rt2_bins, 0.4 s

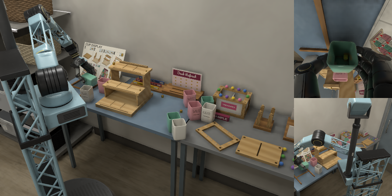R 420 605 77, 22 -40 -89, 89 46 0, 66, tips 0 -47 176, 30 42 178, 0 42 178, -30 42 178. Base. Camera -137 -1249 1020, 43 74 -52, 85 -52 -3

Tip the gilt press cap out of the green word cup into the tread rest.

0 128 128 124 122 126 129 170 128 128 128 128 128 128 128 128 128 128 128 128 128 128 128
